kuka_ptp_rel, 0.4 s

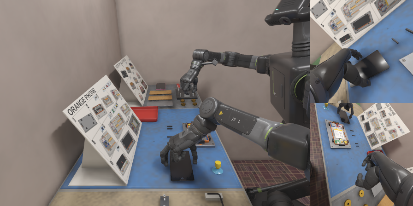R joints 95 57 -75 113 92 -64 -1, 479 -157 107, 0 0 -100, 55 83 0, 15, tips 17 26 107, 17 68 108, 6 44 74, -10 40 66, -21 39 59. L joints 94 73 -91 126 51 -72 72, 474 310 23, 0 0 -100, -98 -21 0, 84, tips 15 3 124, 23 -96 125, 6 -97 125, -10 -40 66, -21 -39 59. Torso joints 183. Base. Camera 399 875 470, 25 -90 -37, -97 -25 -5

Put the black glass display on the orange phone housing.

R: GRIP(15.3)
L: PTP_REL {A1 -0.96, A2 -0.10, A3 -0.38, A4 -0.14, A5 -1.17, A6 0.71, A7 0.58}
L: GRIP(84.7)
